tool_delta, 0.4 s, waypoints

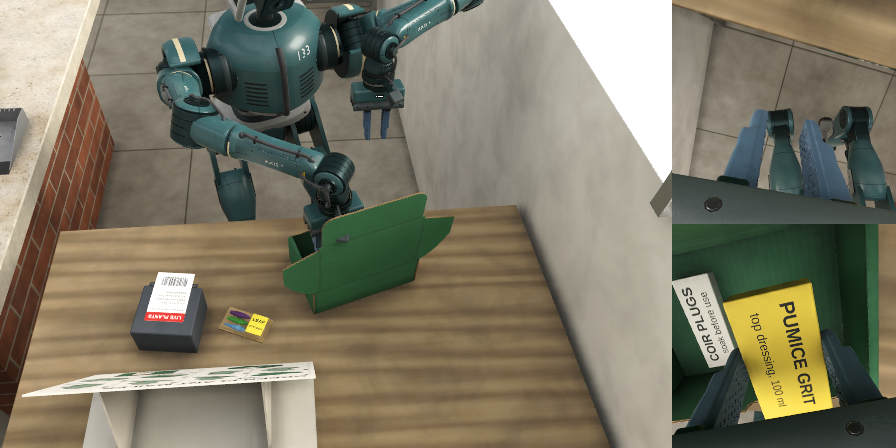R 13 951 730, 0 100 1, -92 1 -40, 55. L 108 875 989, 2 99 -16, -99 0 -13, 26. Base. Camera 1061, 2 77 63, 100 -2 0

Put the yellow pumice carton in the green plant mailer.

R509487573500500503498 L500500500 B500500500
